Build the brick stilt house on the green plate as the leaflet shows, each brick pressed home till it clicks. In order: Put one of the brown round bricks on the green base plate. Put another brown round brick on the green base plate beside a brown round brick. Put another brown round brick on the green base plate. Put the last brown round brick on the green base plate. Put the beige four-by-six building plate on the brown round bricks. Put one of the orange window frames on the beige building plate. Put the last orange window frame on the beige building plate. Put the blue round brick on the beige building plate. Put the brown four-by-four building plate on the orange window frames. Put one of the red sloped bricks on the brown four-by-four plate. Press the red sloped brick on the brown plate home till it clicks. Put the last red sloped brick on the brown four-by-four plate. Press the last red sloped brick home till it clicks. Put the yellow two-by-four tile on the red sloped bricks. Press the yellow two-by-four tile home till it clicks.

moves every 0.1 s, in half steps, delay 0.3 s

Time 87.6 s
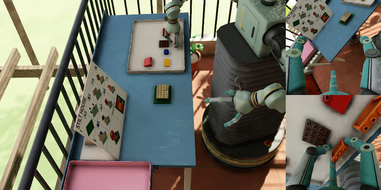C549 R520825642500600500600500491048t500488647i538519648m463519648e565763695 L560763458432564536549502587142t500582647i571459647m429459647e656767431

hold
hold
R502480500
R501458496
R498428482
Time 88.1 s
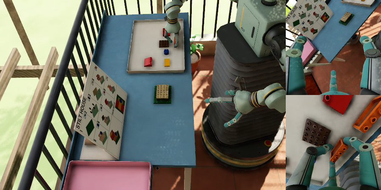C549 R520824641500600500600500491046t500488647i537517648m463517648e565763695 L560763458432564536549502587142t500582647i571459647m429459647e656767431

R496416457
R488430422
R482456389
R479480368e398524404
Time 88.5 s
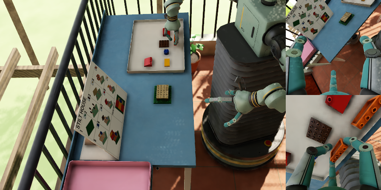C549 R520817640500600500600500491046t500488647i537517648m463517648e564761695 L560763458432564536549502587142t500582647i571459647m429459647e656767431

R478490360e397512396
R478494360e401498392
R478496360500500500500e406490385
R478496360e413484380
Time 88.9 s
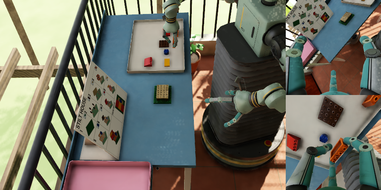C549 R517811622500600500600500491046t500488647i537517648m463517648e552763685 L560763458432564536549502587142t500582647i571459647m429459647e656767431

R476496360500498500500
R478496360e432486372
R478498360e441486367
R478498360
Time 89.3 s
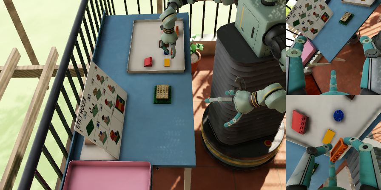C549 R512810596501600500600499491046t500488647i537517648m463517648e532761662 L560763458432564536549502587142t500582647i571459647m429459647e656767431

R478496360
R478496360e468480361
R478496360498498500500
R478496362
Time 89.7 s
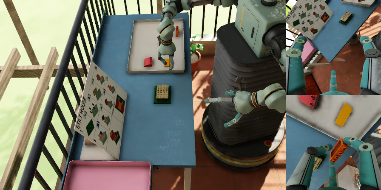C549 R508810575501600501600499492046t500488647i537517648m463517648e525760646 L560763458432564536549502587142t500582647i571459647m429459647e656768431

R477498364
R480500374
R484504393
R489516428e511492415
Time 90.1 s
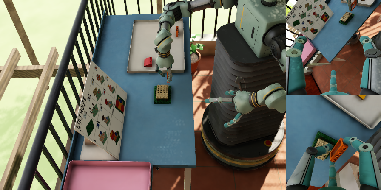C549 R504810548501600500600499492046t500488647i537517648m463517648e520756617 L560763458432564536549502587142t500582647i571459647m429459647e656768431

R493526461
R498524486
R500514498
hold
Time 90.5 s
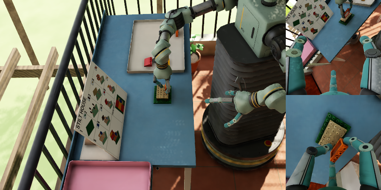C549 R501813534501600500600499492046t500488647i537517648m463517648e522755601 L560763458432564536549502587142t500582647i571459647m429459647e656767431

hold
hold
hold
hold
R501496504
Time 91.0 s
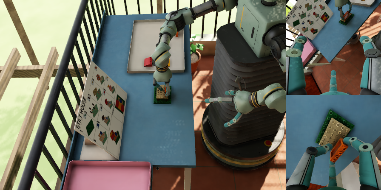C549 R501815533501600500600499492046t500488647i537517648m463517648e523756600 L560763458432564536549502587142t500582647i571459647m429459647e656767431

hold
R501496504
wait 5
R502504502500498498500
R502510502
R502512502
R502510502
